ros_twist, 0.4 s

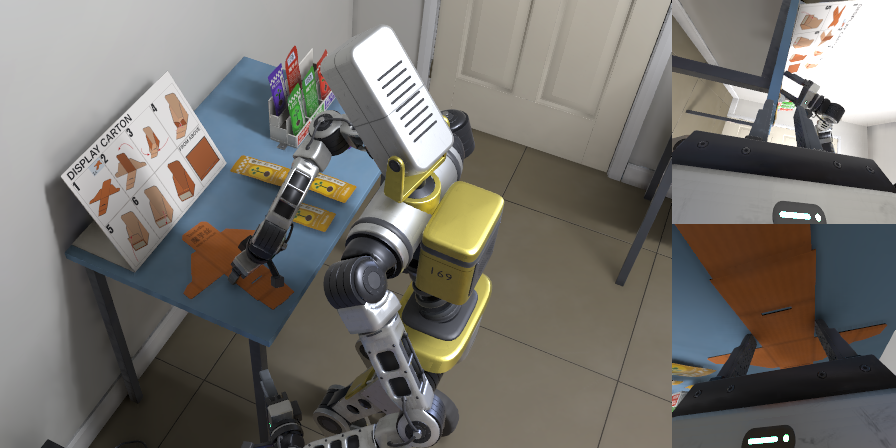R 422 40 775, 41 -11 -90, 26 97 0, 83. L 224 280 770, 75 -66 -4, 3 -2 100, 30. Base. Camera -318 1042 2363, 29 -59 -76, -88 -47 2

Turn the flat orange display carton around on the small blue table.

right_twist: {linear: {x: -0.072, y: 0.060, z: 0.000}, angular: {x: -0.01, y: 0.01, z: 0.93}}
right_gripper: {position: 0.073}
left_twist: {linear: {x: 0.000, y: 0.000, z: 0.000}, angular: {x: 0.00, y: 0.00, z: 0.00}}
left_gripper: {position: 0.030}
cmd_vel: {linear: {x: 0.000, y: 0.000}, angular: {z: 0.000}}
